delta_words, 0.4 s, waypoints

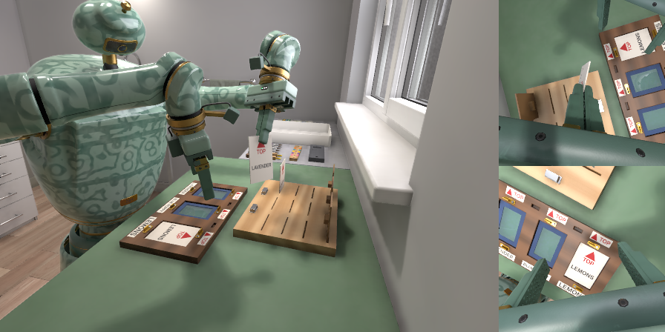R -94 229 541, 13 96 23, 39 16 -91, 92. L 31 149 599, -19 87 -45, -72 20 67, 0. Base. Camera 377, 1 34 94, 100 -2 0

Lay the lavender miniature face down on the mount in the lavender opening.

R right 29 up 47 away 1 tipaway 6 ccw 22 tipright 10 L left 16 up 14 away 4 tipnear 10 cw 23 tipright 6 open 1 B500500500
